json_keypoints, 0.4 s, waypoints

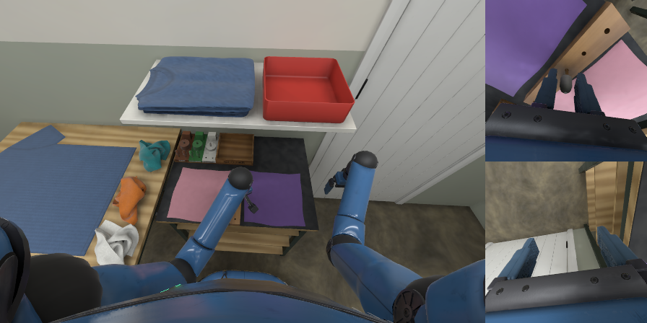R 516 -396 23, 0 0 -100, 0 100 0, 94. L 448 46 54, 17 9 -98, -47 88 0, 30. Head 3 54. Camera 103 4 794, 58 3 -81, 5 -100 0
{"right": {"points": [516.1, -396.5, 142.7, 516.0, -453.4, 22.7, 516.0, -339.4, 22.7]}, "left": {"points": [426.8, 34.9, 171.2, 435.7, 68.2, 53.6, 459.4, 24.2, 53.6]}, "head": [0.051, 0.950]}

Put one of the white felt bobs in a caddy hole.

{"right": {"points": [515.9, -396.6, 142.7, 515.8, -453.6, 22.7, 515.9, -339.6, 22.7]}, "left": {"points": [426.9, 35.9, 171.5, 437.8, 65.6, 53.9, 457.6, 28.7, 53.9]}, "head": [0.053, 0.949]}
